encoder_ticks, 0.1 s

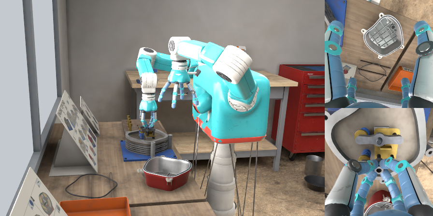R joints 102 32 -87 104 101 -75 -45, 379 -21 955, 0 1 -100, -72 70 1, 9, tips 0 -10 123, 10 0 123, 0 12 123, -12 0 122. L joints 115 81 -76 129 -53 93 -132, 299 240 1139, -1 1 -100, -90 43 1, 126, tips 0 73 123, 73 0 123, 0 -73 123, -73 0 123. Torso joints 429. Base. Camera 600 1528 1469, -18 -95 -26, -98 17 3
3206,2409,1054,3231,3192,1197,1533,9,0,-10,123,10,0,123,0,12,123,-12,0,122,3361,2968,1179,3511,1444,3111,544,126,0,73,123,73,0,123,0,-73,123,-73,0,123,429,0,0,2048

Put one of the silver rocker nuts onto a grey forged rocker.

3212,2409,1044,3231,3200,1203,1769,0,0,2,115,-7,0,113,0,-6,112,6,0,112,3361,2968,1180,3511,1445,3111,545,126,0,73,123,73,0,123,0,-73,123,-73,0,123,429,0,0,2048
